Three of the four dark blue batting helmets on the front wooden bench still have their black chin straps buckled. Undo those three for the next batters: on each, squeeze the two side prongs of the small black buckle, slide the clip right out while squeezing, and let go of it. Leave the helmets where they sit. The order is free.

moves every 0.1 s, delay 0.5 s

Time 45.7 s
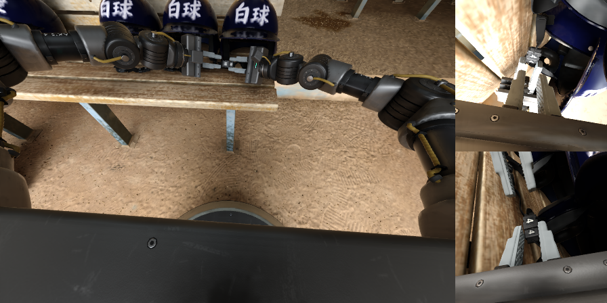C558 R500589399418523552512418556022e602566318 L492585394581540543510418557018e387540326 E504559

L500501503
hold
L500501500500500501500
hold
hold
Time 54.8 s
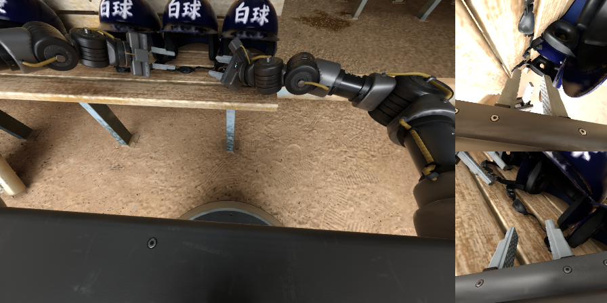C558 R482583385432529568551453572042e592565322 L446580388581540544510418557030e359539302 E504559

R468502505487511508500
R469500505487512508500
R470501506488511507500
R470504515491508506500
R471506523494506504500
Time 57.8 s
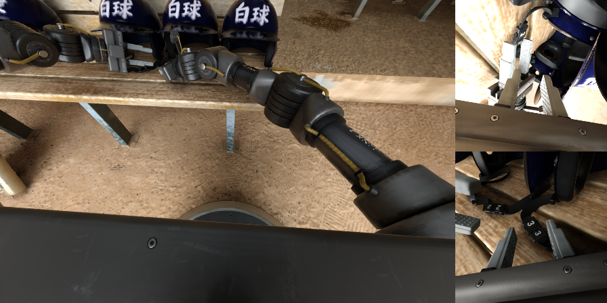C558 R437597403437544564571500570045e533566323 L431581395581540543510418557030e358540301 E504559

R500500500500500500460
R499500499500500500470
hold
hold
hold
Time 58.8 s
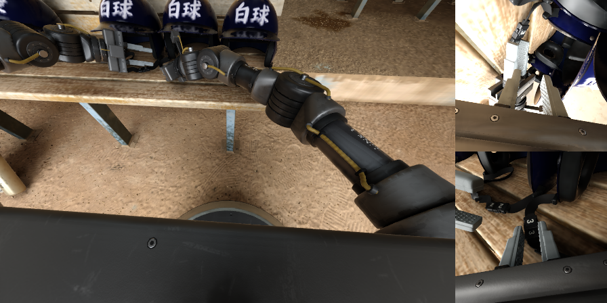C558 R437596403435544563569499572022e534565323 L431581395581540543510418557030e358540301 E504559

R504492501513490491500
R504493501513490492500
R504495501514490493500
R503495501515490493500
R503496501515490494500
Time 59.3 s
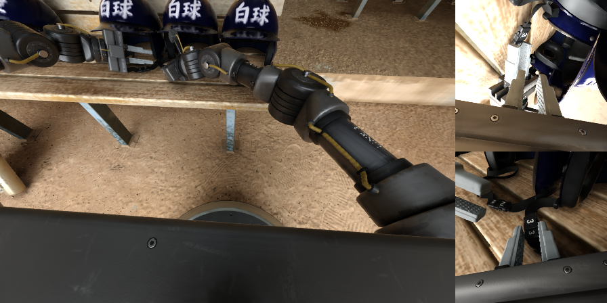C558 R438595403433543561561484578022e536563324 L431581395581540543510418557019e358540301 E504559

R504496501515491494500
R504496501515491494500
R504496501516491494500
R503496501515490494500
R503496500515490494500
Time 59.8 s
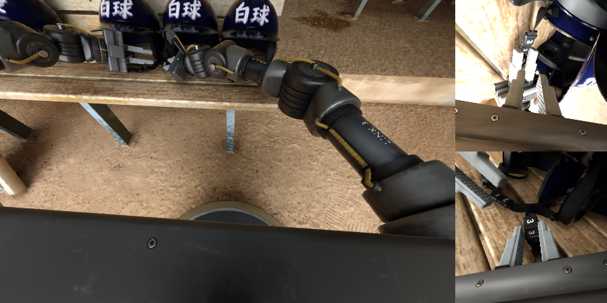C558 R439592404428537559543457579022e540560326 L431581395581540543510418557019e358540301 E504559

R504496500515491494500
R504497500515491494500 L501501501
R503497500513492495500 L507506507
R502498500510493496500 L513511514
R501499500505496498500 L515514518
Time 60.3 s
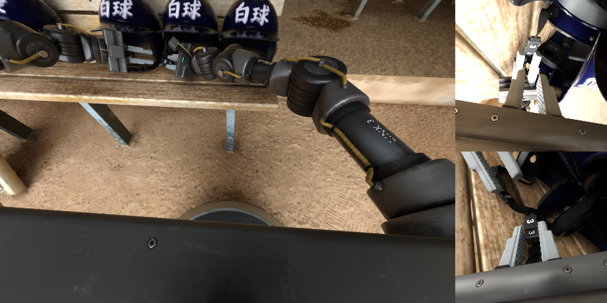C559 R441590404423530556526434571022e544559327 L431581395581540543510418557019e358540301 E504559

L513514518
L509511514
L505508510
L502504506
L501502504
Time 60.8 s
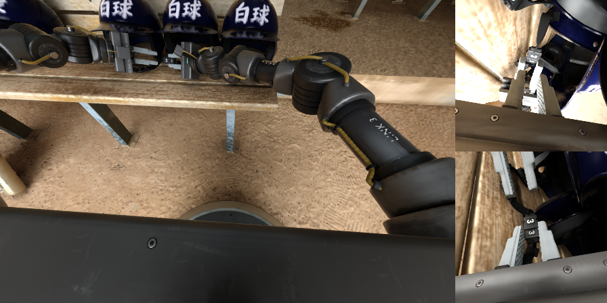C559 R443589404418525551510418556022e546558327 L435585400581540543510418557019e362542307 E504559

L501501502
hold
hold
hold
L501499499500500500510
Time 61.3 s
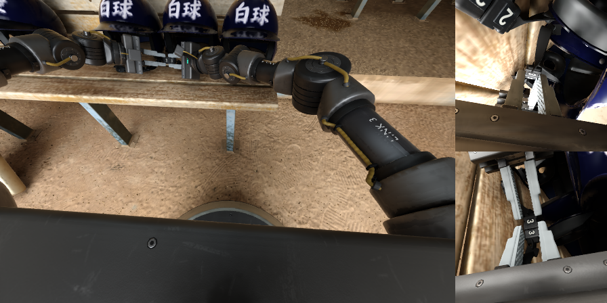C559 R443589404418525551510418556022e546558327 L438589404581540543510418557019e366545311 E504559

L503498497
L505497497
L506498498
R500499500501500500500 L504500501
L503502503
L502502503
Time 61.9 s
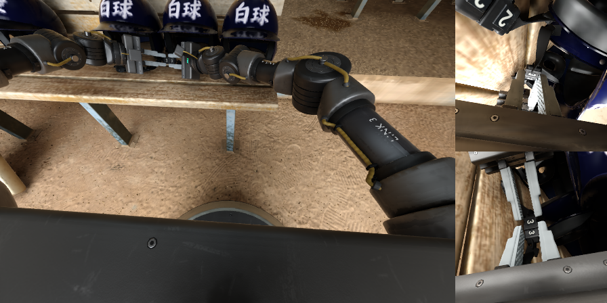C559 R443589404418525551510418556022e546558327 L438589404581540543510418557027e366545311 E504559

L501502503
R499499498
hold
hold
L500502503
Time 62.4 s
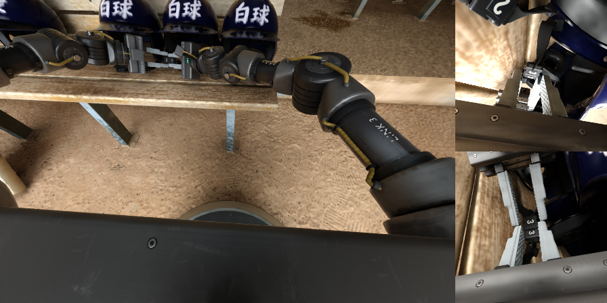C558 R443589405418525551510418556022e546558327 L440589404581540543510418557029e367545312 E504559

L501504504
hold
hold
hold
L500502503500499501471
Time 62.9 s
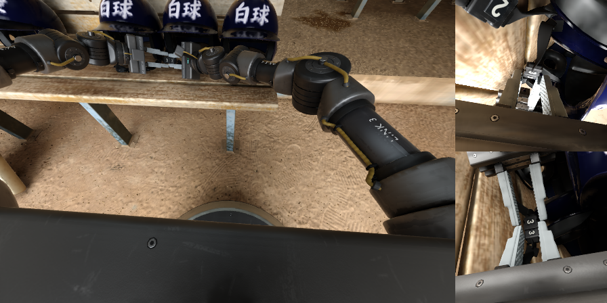C558 R443589405418525551510418556022e546558327 L440589405581540543510418557029e367545312 E504559

hold
hold
hold
hold
hold
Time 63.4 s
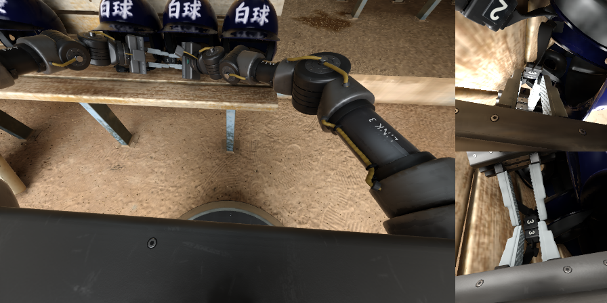C558 R443590405418526552510418556022e546558327 L440589405582539543510418556024e368545313 E504559

R502499497
R506499497
R509499497 L500501501500499500500
R511499497
R511499498
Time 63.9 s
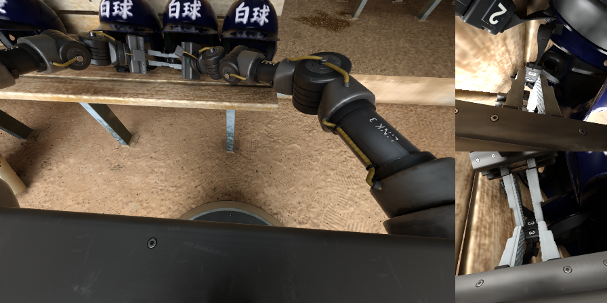C558 R443589405418525551510418556022e546558327 L440590406581540543510418556018e368546313 E504559

R510500499
R509500500
L491501503
hold
hold
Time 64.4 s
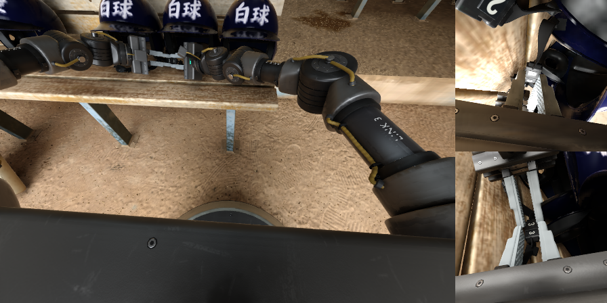C558 R445589403417524550510417556022e550558328 L443589405582539542510418556018e369546313 E504559

R502500501
R499500502
R499500501
hold
hold
R498500501
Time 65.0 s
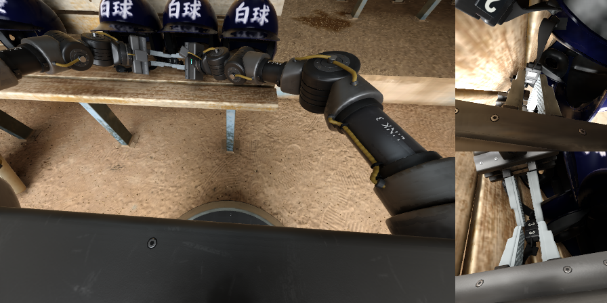C558 R446589403417524550510417556022e550558328 L443590405582539542510418556018e369546313 E504559

R494500502
R495500501
hold
hold
R503499499
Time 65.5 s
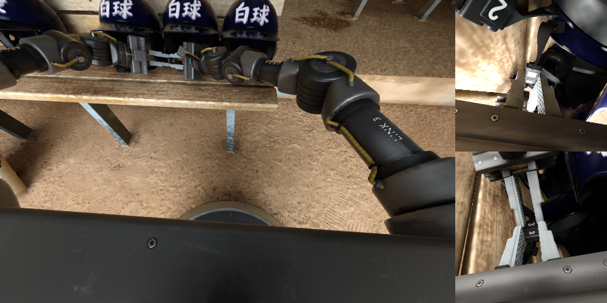C558 R444589404417525550510418556022e548558327 L441590405581539543510418556018e368546313 E504559

R508499498
R512499498
R514500499
R513501499
R513501499
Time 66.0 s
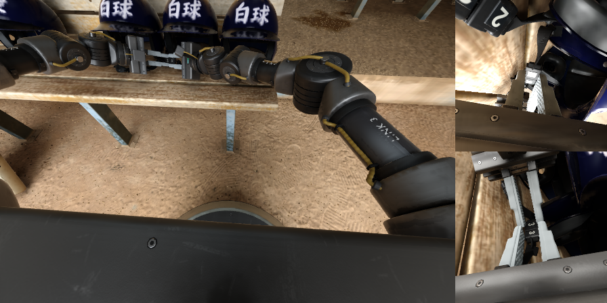C558 R443589404418525551509418556022e547558327 L440590406581540544510418556018e368546313 E504559

hold
hold
R507500501
hold
hold
